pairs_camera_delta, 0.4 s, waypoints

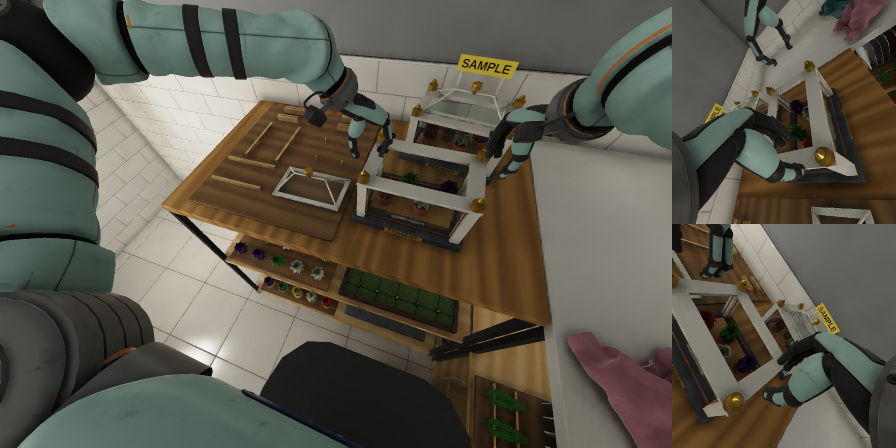R 268 -102 383, 6 55 83, 6 -83 55, 36, tips 12 15 105, 18 63 105, 4 64 105. L 65 -143 458, 6 56 83, -99 15 -3, 36, tips 13 -15 105, 20 -63 106, 5 -63 105. Base. Head 20 47. Camera 495, -6 -55 -83

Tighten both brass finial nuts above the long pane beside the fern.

R: position x=+11 y=-29 z=+4 rotation rx=-1.4 ry=-14.0 rz=-20.8 grip=+1 thumb thumb_x=+0 thumb_y=+0 thumb_z=+0 index index_x=+0 index_y=+0 index_z=+0 middle middle_x=+0 middle_y=+0 middle_z=+0 | L: position x=+8 y=-18 z=+9 rotation rx=-0.9 ry=-14.0 rz=-20.8 grip=+1 thumb thumb_x=+0 thumb_y=+0 thumb_z=+0 index index_x=+0 index_y=+0 index_z=+0 middle middle_x=+0 middle_y=+0 middle_z=+0 | base forward=+0 left=+0 turn_left=+0.0 | head pan=-0.1 tilt=+0.0
